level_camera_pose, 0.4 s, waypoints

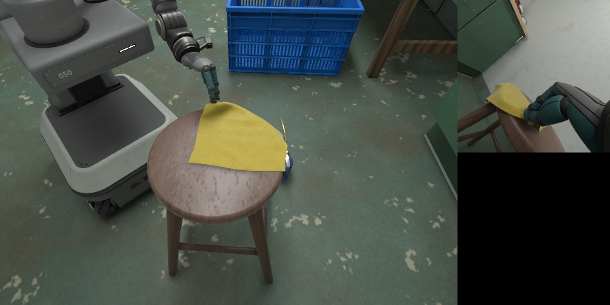R -43 399 461, 29 81 -51, 40 -59 -70, 0, tips 12 34 105, 18 38 104, 3 40 107. Camera 879, -2 80 60, 100 3 0
R489600365529581449540441430000t500500500i500500500m500500500

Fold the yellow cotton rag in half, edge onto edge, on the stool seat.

R497595355514596476548472417000t502515494i498493497m501493496
